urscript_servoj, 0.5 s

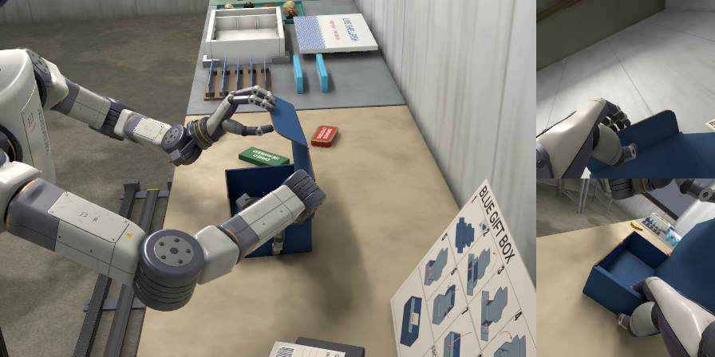R joints 65 25 -72 72 101 -67 -53, 565 -27 19, -10 5 -99, -2 100 5, 4, tips 17 39 123, 24 57 125, 4 58 124, -12 58 120, -25 57 109. L joints 33 45 -55 120 -77 -43 117, 575 98 261, 92 -37 -9, -10 1 -100, 33, tips 15 -23 124, 21 -69 125, 4 -72 125, -13 -72 122, -27 -74 109. Torso joints 650. Base. Camera 419 -1236 843, 10 87 -48, 99 -13 -4
servoj([1.1298, 0.4337, -1.2636, 1.2607, 1.7678, -1.1618, -0.9225]) # right
rq_move(245) # right
set_thumb([0.017, 0.039, 0.123]) # right
set_index([0.024, 0.057, 0.125]) # right
set_middle([0.004, 0.058, 0.124]) # right
set_ring([-0.012, 0.058, 0.120]) # right
set_little([-0.025, 0.057, 0.109]) # right
servoj([0.5697, 0.7808, -0.9656, 2.0861, -1.3386, -0.7547, 2.0405]) # left
rq_move(167) # left
set_thumb([0.015, -0.023, 0.124]) # left
set_index([0.021, -0.069, 0.125]) # left
set_middle([0.004, -0.072, 0.125]) # left
set_ring([-0.013, -0.072, 0.122]) # left
set_little([-0.027, -0.074, 0.109]) # left
set_torso([0.650])
set_base([0.000, 0.000, 0.0000])

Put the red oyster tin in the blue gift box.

servoj([1.1277, 0.4330, -1.2633, 1.2575, 1.7698, -1.1629, -0.9268]) # right
rq_move(255) # right
set_thumb([0.019, 0.061, 0.114]) # right
set_index([0.019, 0.037, 0.115]) # right
set_middle([0.005, 0.053, 0.122]) # right
set_little([-0.026, 0.056, 0.108]) # right
servoj([0.5409, 0.8172, -0.9508, 2.1903, -1.2777, -0.7787, 1.9560]) # left
rq_move(165) # left
set_thumb([0.015, -0.022, 0.124]) # left
set_index([0.021, -0.071, 0.125]) # left
set_middle([0.004, -0.073, 0.125]) # left
set_ring([-0.013, -0.072, 0.121]) # left
set_base([0.000, 0.000, 0.0004])
